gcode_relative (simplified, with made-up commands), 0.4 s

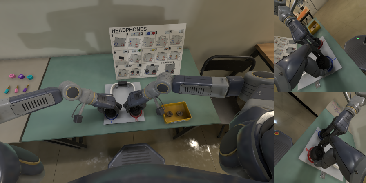R 342 -20 851, 0 1 -100, 0 100 1, 53, tips 14 12 125, 25 80 126, 6 80 125, -10 43 56, -22 42 51. L 340 111 852, 0 -1 -100, 0 100 -1, 52, tips 16 -10 125, 25 -77 126, 6 -78 126, -10 -43 55, -22 -42 51. Base. Head -5 60. Camera 99 -6 1455, 50 -4 -87, -9 -100 0

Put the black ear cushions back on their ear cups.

T1 G91 G1 X0.0 Y0.0 Z0.0 A0.0 B0.0 C0.0 S64.0
T1 M100 (thumb) -0.1 -4.6 0.1
T1 M100 (index) -0.8 7.0 0.0
T1 M100 (middle) 0.0 7.0 0.1
T1 M100 (ring) 0.1 -2.2 4.2
T1 M100 (little) -0.4 -2.0 4.1
T2 G91 G1 X0.3 Y0.1 Z-0.1 A0.0 B0.0 C0.0 S63.7
T2 M100 (thumb) -0.1 3.4 0.1
T2 M100 (index) -0.6 -10.0 0.1
T2 M100 (middle) -0.1 -8.0 0.2
T2 M100 (ring) 0.3 1.5 3.7
T2 M100 (little) -0.5 1.0 3.9
